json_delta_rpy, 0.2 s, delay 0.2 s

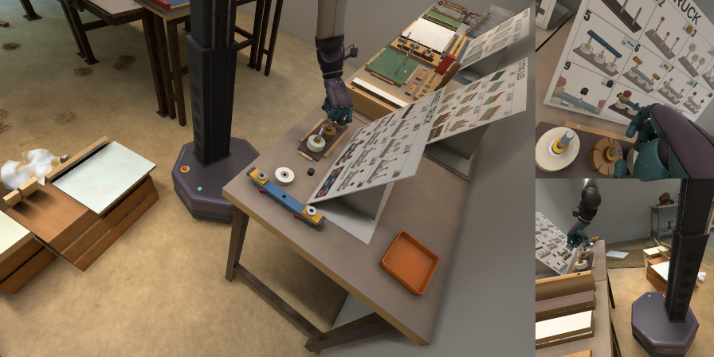R 467 100 902, -1 0 -100, 100 -9 -1, 19, tips 17 22 106, 17 70 107, 6 43 74, -10 40 65, -21 39 60. Base. Camera 794 -558 1412, -39 49 -78, 62 76 17

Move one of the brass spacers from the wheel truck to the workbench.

{"arm": {"position": {"x": 0.4, "y": -0.3, "z": -2.5}, "grip": 0.13, "thumb": {"thumb_x": 0.0, "thumb_y": 2.9, "thumb_z": -0.6}, "index": {"index_x": 0.5, "index_y": -3.5, "index_z": -1.5}, "middle": {"middle_x": 0.0, "middle_y": 0.7, "middle_z": -1.0}, "little": {"little_x": -0.2, "little_y": 0.0, "little_z": -1.1}}}
